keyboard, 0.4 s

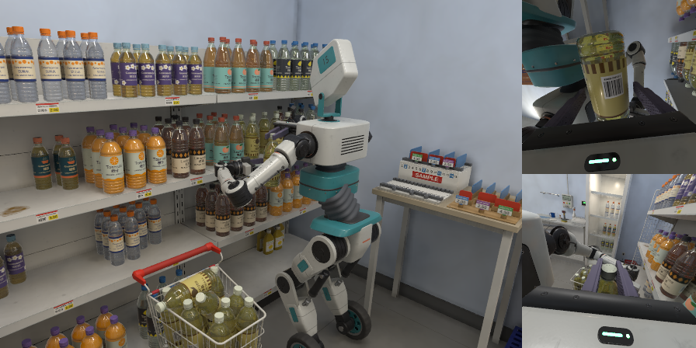R 53 318 1708, -56 18 -81, -82 0 57, 30. L 72 448 1728, 92 -5 39, -39 0 92, 114. Base. Camera 1423, 1 28 96, 100 -3 0

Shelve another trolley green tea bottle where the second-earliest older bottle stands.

R> x30
